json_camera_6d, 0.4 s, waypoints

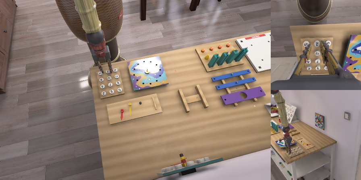R -178 -125 1004, 3 45 89, 97 -22 8, 35. Base. Camera 884, -3 -45 -89
{"arm": {"position": [-0.178, -0.125, 1.004], "rotation": [-0.231, -0.864, 0.447, 0.973, -0.217, 0.082], "gripper": 0.035}, "base": [0.000, 0.000, 0.000]}

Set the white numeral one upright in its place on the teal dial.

{"arm": {"position": [-0.174, -0.120, 1.023], "rotation": [-0.231, -0.866, 0.444, 0.973, -0.217, 0.082], "gripper": 0.016}, "base": [0.000, 0.000, 0.000]}
